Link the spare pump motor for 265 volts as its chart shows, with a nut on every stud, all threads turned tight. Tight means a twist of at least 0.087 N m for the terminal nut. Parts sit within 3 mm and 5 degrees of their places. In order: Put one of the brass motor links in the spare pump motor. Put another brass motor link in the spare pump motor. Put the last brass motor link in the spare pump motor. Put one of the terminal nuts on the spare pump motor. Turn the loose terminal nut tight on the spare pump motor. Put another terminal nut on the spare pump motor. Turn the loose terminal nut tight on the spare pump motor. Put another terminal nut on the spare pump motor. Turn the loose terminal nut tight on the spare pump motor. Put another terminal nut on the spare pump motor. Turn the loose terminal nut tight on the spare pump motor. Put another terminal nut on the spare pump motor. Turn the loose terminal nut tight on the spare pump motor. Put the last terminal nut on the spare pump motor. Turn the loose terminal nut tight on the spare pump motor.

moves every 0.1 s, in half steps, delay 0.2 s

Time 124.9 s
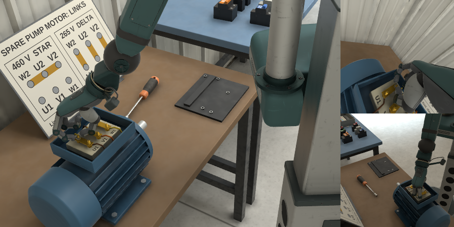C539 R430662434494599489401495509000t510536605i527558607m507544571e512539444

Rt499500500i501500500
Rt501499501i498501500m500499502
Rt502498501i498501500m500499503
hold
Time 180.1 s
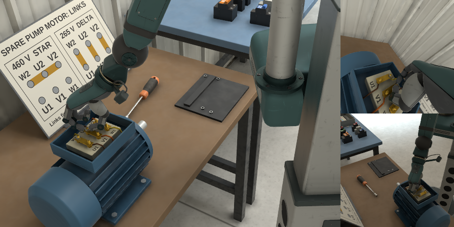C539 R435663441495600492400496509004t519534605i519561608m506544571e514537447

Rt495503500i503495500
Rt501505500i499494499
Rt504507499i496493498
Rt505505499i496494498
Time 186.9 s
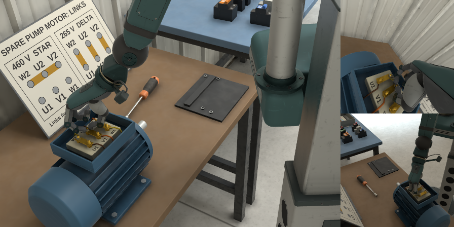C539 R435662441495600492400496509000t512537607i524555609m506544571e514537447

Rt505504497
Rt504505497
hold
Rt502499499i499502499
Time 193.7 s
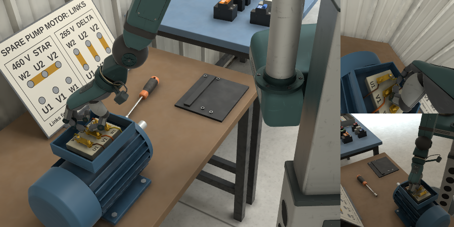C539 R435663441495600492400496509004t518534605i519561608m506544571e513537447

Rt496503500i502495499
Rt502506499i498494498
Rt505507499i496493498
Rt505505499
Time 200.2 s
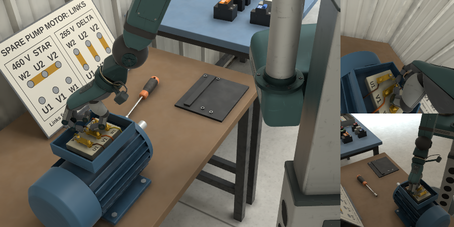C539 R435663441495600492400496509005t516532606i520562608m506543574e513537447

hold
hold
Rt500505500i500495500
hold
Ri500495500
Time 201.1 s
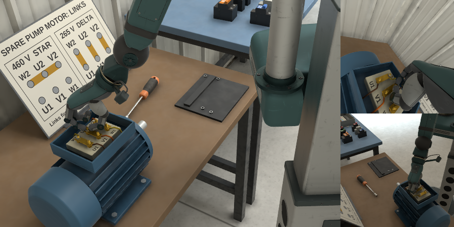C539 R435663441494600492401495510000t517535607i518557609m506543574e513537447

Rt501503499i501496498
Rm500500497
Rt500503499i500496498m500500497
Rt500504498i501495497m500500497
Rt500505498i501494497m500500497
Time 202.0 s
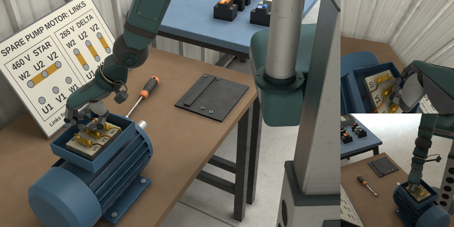C539 R435663441494600492401495510000t518535606i519556608m506544567e514537447

Rt501508496i502491495m500501498
hold
Rm500500498
hold
hold
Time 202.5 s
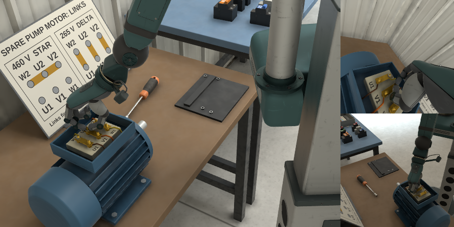C539 R435663441494600492401495510000t518535606i519556608m506545565e514537447

Ri501493496m500500501
Rt500500499i500502499m500500503
Rt500497500i501505500
Rt498497500i503504500m500500503
R500500500t494498501i506502501m500500503
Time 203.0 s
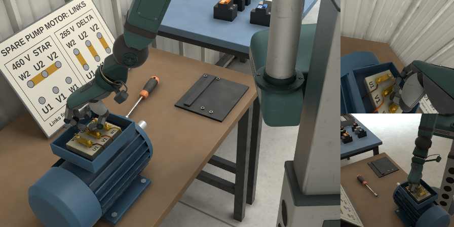C539 R435663442494600492401495510000t518536606i519557607m506545565e514537447

Rt491501500i507498500
Rt492502500i506497500m500500502
Rt497504499i502495499
Rt503507499i497492498m500500501
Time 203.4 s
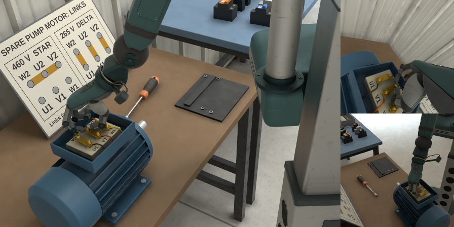C539 R435663441494600492401495510002t511534606i526559608m506544568e513537447

Rt507511497i494489496m500500501
Rt508508498
Ri495492495m500500501
Rt508507496
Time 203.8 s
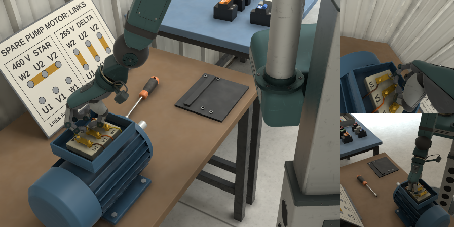C539 R435663442494600492401495510000t510538606i526553608m506544570e514537447

hold
Rt509508495
hold
Rt509509494i495492494
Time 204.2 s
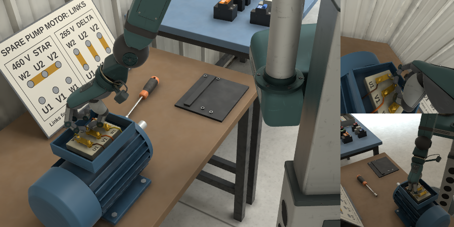C539 R435663442494600492401495510000t512537607i526554609m506544570e514537447

hold
Rt509510494m500500501
Rt505499499i497500499
Rt504498499i498502499
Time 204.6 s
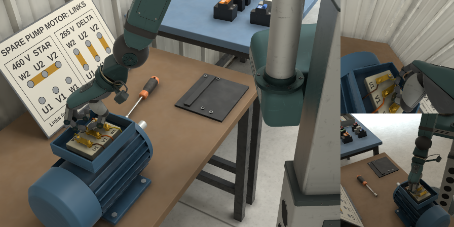C539 R435663441494600492401495510000t515536607i520556609m506544570e514537447

Rt503497500i499504499
Rt500497500i501504499
Rt495499500i504502500
Rt491500500i508499500
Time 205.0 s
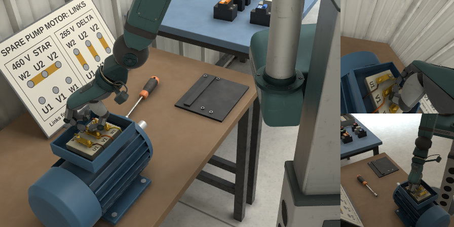C539 R435663441494600492401495510003t520534606i518559608m506544571e513537447

Rt490502500i509496500
Rt493503500i505495500
Rt499506499i499493498
Rt505510498i495490496
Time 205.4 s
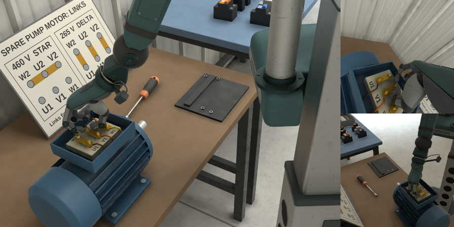C539 R435663441494600492401495510002t511534606i527558608m506544571e513537447

Rt508511497i494489495
Rt508507498i495492496
Ri495492495
Rt507508495
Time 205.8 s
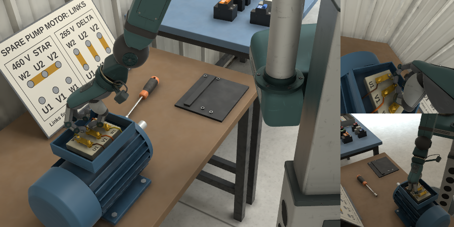C539 R435663442494600492401495510000t511538607i526553608m506544571e514537447

Rt507508494
Rt507509494
Rt507509494i495492494
Rt507510494
Rt507510494
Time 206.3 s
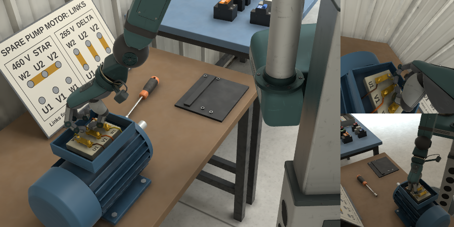C539 R435663442494600492401495510000t514537607i526553608m506544571e514537447

Ri496491494
Rt503507496i496494496
Rt503501498i496500498
Rt503497499i499504499
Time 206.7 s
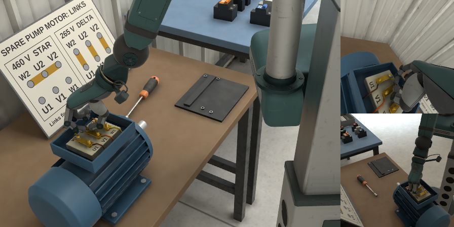C539 R435662441494600492401495510000t517536607i523555609m506544571e514537447

hold
Rt501497500
Rt499498500i501502500
Rt498499500
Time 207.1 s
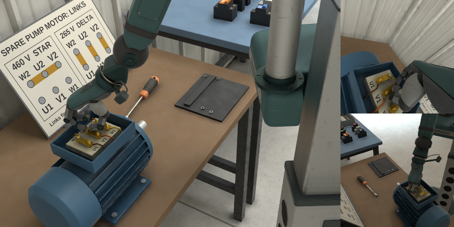C539 R435663441494600492401495510003t519534605i518559608m506544571e513537447

Rt500501500i499500500
Rt500500501i499500500m500500501
Rt499499501i499501500m500499503
Rm500500502
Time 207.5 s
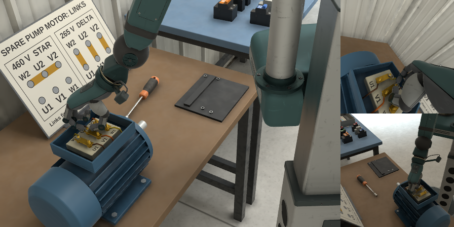C539 R435663441494600492401495510005t519533606i518561608m506544571e513537447

R500496500i500502499m500500502
R500486500m500500501
R504472502
R510454507500502500500
R523448516t499490500i499509500
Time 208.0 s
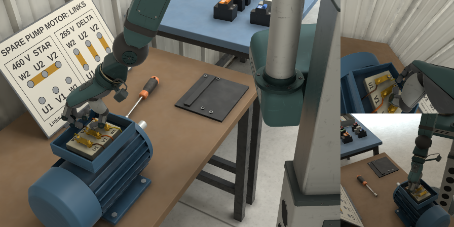C539 R435661442494600492401495510006t518532607i518563607m507544574e514537447

R548458535501506498500t497482505i497520507
R566474551502508496500t497480511i498522512
R576490558503510495500t497484510i498516510
R579502561503510495500t498491507
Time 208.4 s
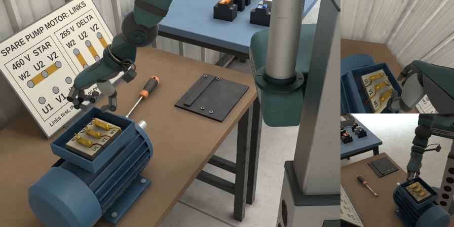C539 R442651447495600493401496513024t516520609i516575612m507544574e522528449

R581510562503512495500t500495502
R581516562503512495500t501498501
R579522561503514495500
R579526561503514495500
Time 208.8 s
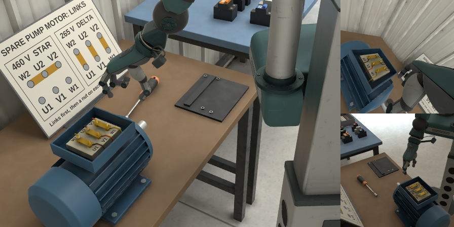C539 R460652460497600495402498521043t514508618i515587619m507544574e529522454

R576530562503516495500
R574534561501516494500
R575540560501516494500
R574546559502518496500
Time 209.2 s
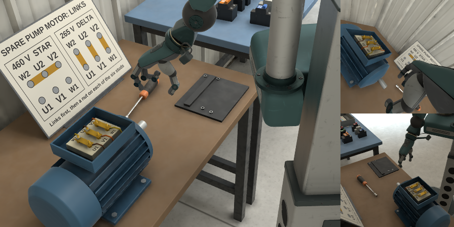C539 R477658472500600496405502532043t515507618i515587619m507544574e531521460

R572550558502518496500
R569552554501518494500
R553542542500514496500
R527520522
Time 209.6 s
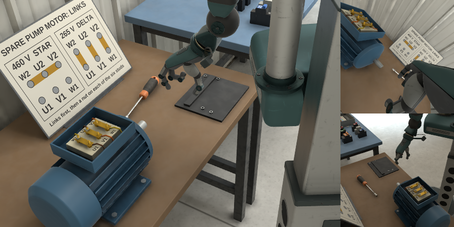C539 R493668484503600496411504545043t515507618i515587619m507544574e529526470

hold
hold
R501500503500500500500
hold
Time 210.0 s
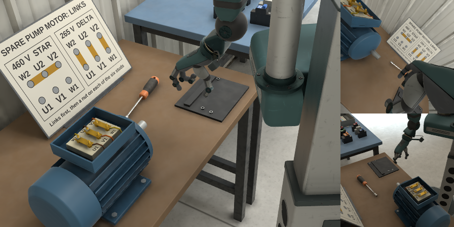C539 R498672488504600496413506549043t515507618i515587619m507544574e527530477

hold
R496506507500502500500
R491514518
R484522532500504500500
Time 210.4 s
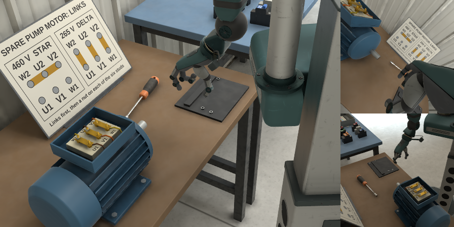C539 R498673488504600496413506549043t515507618i515587619m507544574e527530477

R483532543500508500500
R514548545500512500500
R551560541500516500500
R573564534500518500500
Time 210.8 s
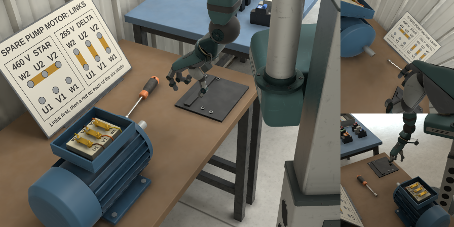C539 R495679496505600496415506553043t515507618i515587619m507544574e524535481

R576564527500520500500
R573558519500518500500
R567550513501516498500
R551540514501512498500
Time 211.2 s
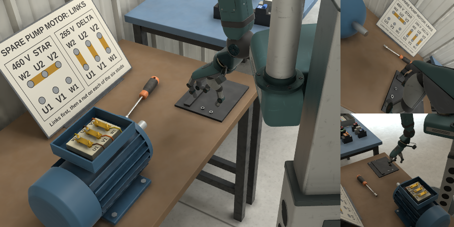C539 R510693502504600495424506565043t515507618i515587619m507544574e522549494

R535532515501510498500
R519518512
hold
hold
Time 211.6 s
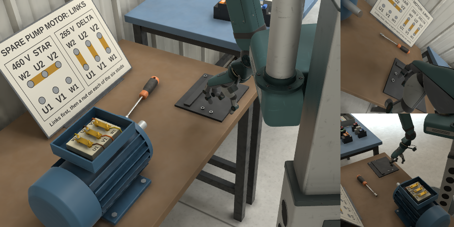C539 R519701504505600495430507571043t515507618i515587619m507544574e524560504

hold
hold
R499510497
R498520495
R499524497
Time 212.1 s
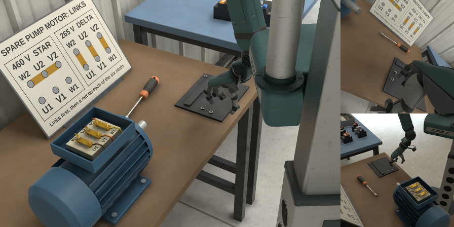C539 R519701505505600495430507571043t515507618i515587619m507544574e525561505

R500522500500500500500
R500516500
R501510498
R500506500
